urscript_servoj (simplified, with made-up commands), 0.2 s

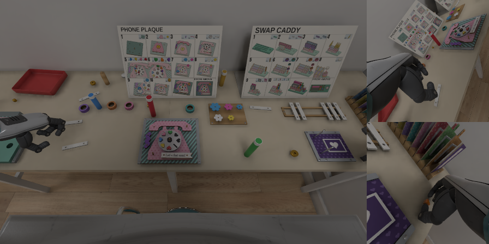R joints 8 44 18 61 13 -56 51, 355 -713 781, 0 0 -100, 29 -96 0, 14, tips 17 27 106, 17 67 108, 6 43 74. L joints 47 102 -71 127 81 -25 -2, 345 384 947, 0 1 -100, -86 50 0, 12, tips 17 -27 106, 18 -66 108, 6 -43 74. Torso joints 346. Base. Head 0 57. Camera 125 0 1388, 54 0 -84, 0 -100 0
right: servoj([0.1321, 0.7646, 0.3163, 1.0643, 0.2227, -0.9788, 0.8857])
right: rq_move(219)
right: set_thumb([0.017, 0.027, 0.106])
right: set_index([0.017, 0.067, 0.108])
right: set_middle([0.006, 0.043, 0.074])
left: servoj([0.8218, 1.7874, -1.2401, 2.2182, 1.4055, -0.4293, -0.0342])
left: rq_move(222)
left: set_thumb([0.017, -0.027, 0.106])
left: set_index([0.018, -0.066, 0.108])
left: set_middle([0.006, -0.043, 0.074])
set_torso([0.346])
set_base([0.000, 0.000, 0.0000])
set_head([-0.0003, 0.9989])

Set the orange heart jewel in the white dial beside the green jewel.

right: rq_move(235)
right: set_thumb([0.017, 0.032, 0.106])
right: set_index([0.017, 0.062, 0.108])
right: set_middle([0.006, 0.044, 0.074])
